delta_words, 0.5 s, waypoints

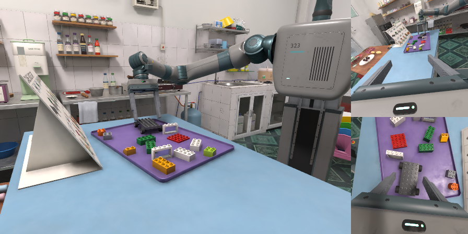R -119 232 877, 19 90 -38, -90 0 -45, 95. L 446 26 321, -82 35 45, 52 17 83, 128. Base. Camera 1135, 0 26 97, 100 -1 0

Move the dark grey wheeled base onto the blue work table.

R down 28 tipaway 0 L right 0 tipaway 0 B500500500
